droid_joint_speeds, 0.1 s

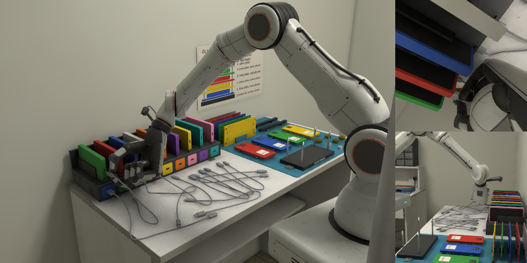R joints -13 44 88 35 71 50, 639 372 95, -7 99 -15, -12 -15 -98, 0, tips 20 52 155, 26 78 158, 9 64 89, -14 62 79, -32 59 72. Torso joints 518. Base. Camera -317 684 572, 79 -51 -34, -55 -84 -2

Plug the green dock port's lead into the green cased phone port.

[-0.01, -0.18, 0.27, 0.07, -0.07, -0.06, 1.00, 0.000, 0.000, 0.000, -0.007, 0.003, 0.010, 0.000, 0.000, 0.000, 0.000, 0.000, 0.000, 0.000, 0.000, 0.000, 0.000, 0.000, 0.000, 0.00]
